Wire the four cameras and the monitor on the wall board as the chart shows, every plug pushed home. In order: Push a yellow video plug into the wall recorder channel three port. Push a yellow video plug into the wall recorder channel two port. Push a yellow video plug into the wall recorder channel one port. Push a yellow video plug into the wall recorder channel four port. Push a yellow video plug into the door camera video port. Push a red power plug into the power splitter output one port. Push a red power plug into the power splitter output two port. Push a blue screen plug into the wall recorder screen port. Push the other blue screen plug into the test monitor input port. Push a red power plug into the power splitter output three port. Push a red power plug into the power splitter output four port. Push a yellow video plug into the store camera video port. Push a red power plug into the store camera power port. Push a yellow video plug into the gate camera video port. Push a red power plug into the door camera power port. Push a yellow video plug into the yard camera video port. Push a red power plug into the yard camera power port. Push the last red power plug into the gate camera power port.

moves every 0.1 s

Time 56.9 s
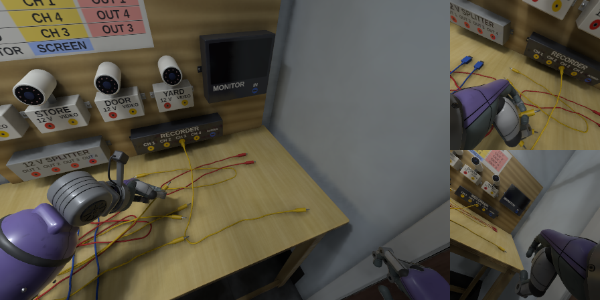C543 R572607278494582557492443582018t517524606i517570608m506543575r490540566e559575161 L454608327572562530566449445001t517466606i519445608m507455563r490457556e397586237 E500543

L498494524491484477500t501489495i502511494
L498495523491484478500t502488494
L498495522492484478500
L499495523492484477500
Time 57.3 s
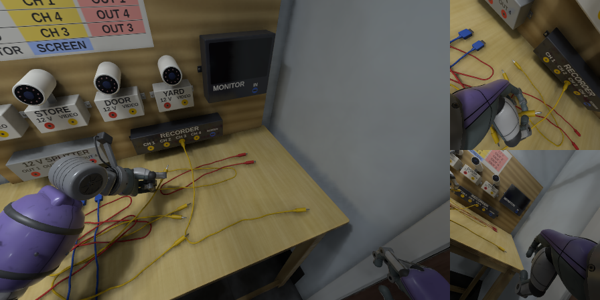C543 R572607278494582557492443582018t517524606i517570608m506543575r490540566e559575161 L454605338582540542554422469001t516466607i522445608m507455563r490457556e404590242 E500543

L499495523491484478500
L499495523491484478500
L500494523492484478500
L500494523492484478500
